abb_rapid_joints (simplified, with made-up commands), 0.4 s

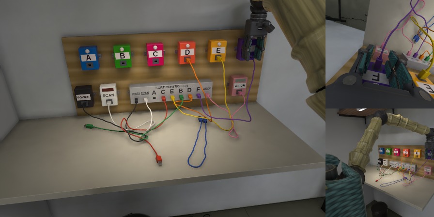R joints 154 37 -102 83 37 -66 -37, 60 -1011 269, 1 -5 -100, 98 19 0, 42. Torso joints 609. Base. Camera 386 39 527, 6 -89 -44, -100 -6 -3
MoveAbsJ [154.3,37.5,-101.7,83.2,37.4,-66.1,-36.9], v10, fine, tool0;
g_MoveTo 41.8;
Set_torso [608.8];
Set_base [0.0,0.0,0.0];

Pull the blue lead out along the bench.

MoveAbsJ [154.9,30.1,-103.9,91.9,36.9,-65.4,-39.8], v150, fine, tool0;
Set_torso [610.0];
